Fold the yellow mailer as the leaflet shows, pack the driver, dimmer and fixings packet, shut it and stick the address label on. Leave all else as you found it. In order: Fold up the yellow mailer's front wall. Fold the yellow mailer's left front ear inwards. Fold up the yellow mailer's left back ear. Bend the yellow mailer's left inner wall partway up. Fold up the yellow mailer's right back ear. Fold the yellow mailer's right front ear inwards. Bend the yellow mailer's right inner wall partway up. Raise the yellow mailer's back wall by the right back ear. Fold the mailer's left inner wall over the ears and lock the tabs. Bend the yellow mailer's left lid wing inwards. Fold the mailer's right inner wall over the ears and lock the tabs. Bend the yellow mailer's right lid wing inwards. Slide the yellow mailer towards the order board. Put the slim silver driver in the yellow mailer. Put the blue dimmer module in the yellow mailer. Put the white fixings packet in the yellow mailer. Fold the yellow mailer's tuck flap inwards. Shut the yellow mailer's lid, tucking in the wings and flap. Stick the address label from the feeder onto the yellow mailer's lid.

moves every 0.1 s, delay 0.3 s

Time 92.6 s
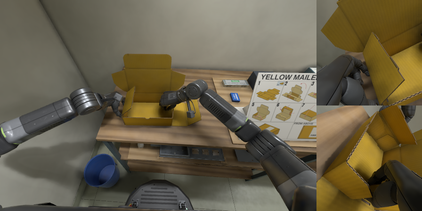C551 R514640360498597526400496507000t516540624i519553626m505551624r487550620l473552609e591603294 L459626349523597505503505400038t513491624i516420625m506457574r490460566l478461559e383583278 E502550

L501498502
Li499501500
Lt505498500
hold
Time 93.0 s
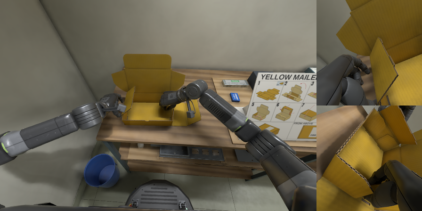C551 R514640361498597526400496507000t516540624i519553626m505551624r487550620l473552609e591603294 L458624348520595525511523403039t512491624i516415625m506457574r490460566l478461559e382586274 E502550

L502499502504500499500t506498500
L503497501511503500500
L503496499516506500500
L504496498518507500500t507497501
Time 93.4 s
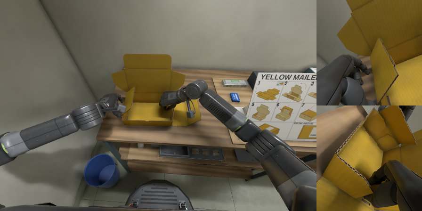C551 R514640360498597526400496507000t516540624i519553626m505551624r487550620l473552609e591603294 L458624348520595526511524404039t513491624i515416625m506457574r490460566l478461559e382586274 E502550

L504496498515509501500
L505497500508511502500
L506499503502513503500
L506500504500513503500
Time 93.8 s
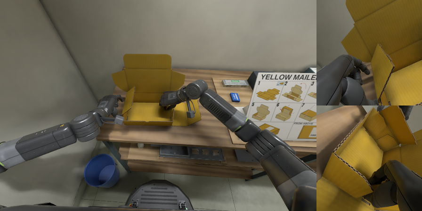C551 R514640361498597526400496507000t516540624i519553626m505551624r487550620l473552609e591603294 L459623348522588543503544410039t514490624i515416625m506457574r490460566l478461559e380587268 E502550

L506500503499514503500t507498500
L506500503498514503500
L506500503498513504500
L507501503497513506500
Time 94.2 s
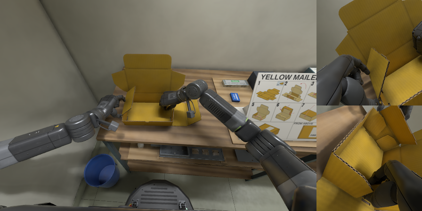C551 R514640361498597526400496507000t516540624i519553626m505551624r487550620l473552609e591603294 L460622347525587542485547413038t514490625i515416625m506457574r490460566l478461559e377583266 E502550

L508501503496513507500t505499500i501501501
L508501503495513508500
L508502502494512508500t501500499
L507503502492508508500t500493500i501508500m500500499r500500499e504485519
